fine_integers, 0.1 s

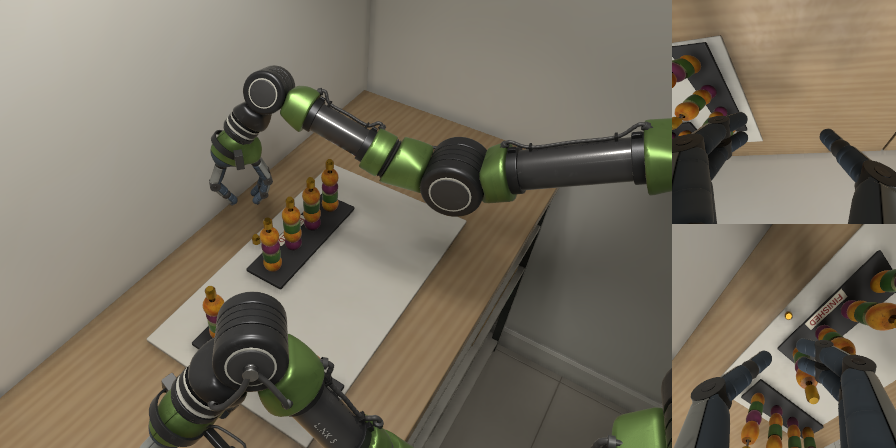R 806 -128 167, 0 0 -100, -76 -65 0, 27, tips 0 -22 145, 12 22 146, -12 22 146. L 605 318 215, 32 -12 -94, 35 94 1, 79, tips 0 49 145, 12 -48 146, -12 -47 146. Base. Camera 300 519 900, 30 -63 -71, -90 -43 0
80569,-12848,16688,-28539,13068,62,2699,0,-2211,14533,1152,2188,14623,-1151,2207,14643,60501,31824,21483,4981,27497,-801,7897,0,4864,14526,1151,-4752,14647,-1152,-4735,14642,0,0,0

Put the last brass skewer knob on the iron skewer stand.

81150,-14772,10572,-28487,13238,-3,2701,0,-2295,14515,1151,2206,14612,-1151,2138,14642,60503,31864,21461,4978,27495,-815,7957,0,4892,14525,1151,-4790,14646,-1151,-4773,14641,0,-5,-3
